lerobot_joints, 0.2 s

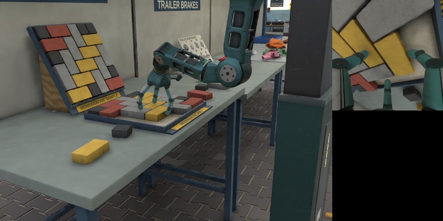R joints -1 0 107 -32 -71 -120, 469 -41 54, 23 4 -97, -59 80 -11, 103, tips 0 -59 153, 53 31 153, -51 29 152. Torso joints 787. Base. Camera -312 928 414, 57 -77 -29, -81 -59 -2
{"j1.pos": -1.1, "j2.pos": -0.4, "j3.pos": 106.9, "j4.pos": -31.6, "j5.pos": -70.5, "j6.pos": -120.4, "grip.pos": 70, "thumb_x.pos": 0.0, "thumb_y.pos": -59.0, "thumb_z.pos": 152.6, "index_x.pos": 53.3, "index_y.pos": 30.8, "index_z.pos": 152.9, "middle_x.pos": -50.7, "middle_y.pos": 29.3, "middle_z.pos": 152.2, "t1.pos": 787.4, "forward.pos": 0.0, "left.pos": 0.0, "turn_left.pos": 0.0}

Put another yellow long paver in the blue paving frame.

{"j1.pos": -1.0, "j2.pos": -1.2, "j3.pos": 109.9, "j4.pos": -31.2, "j5.pos": -72.4, "j6.pos": -121.8, "grip.pos": 70, "thumb_x.pos": 0.0, "thumb_y.pos": -59.2, "thumb_z.pos": 152.6, "index_x.pos": 54.2, "index_y.pos": 31.7, "index_z.pos": 152.8, "middle_x.pos": -50.9, "middle_y.pos": 29.2, "middle_z.pos": 152.2, "t1.pos": 787.4, "forward.pos": 0.0, "left.pos": 0.0, "turn_left.pos": 0.0}
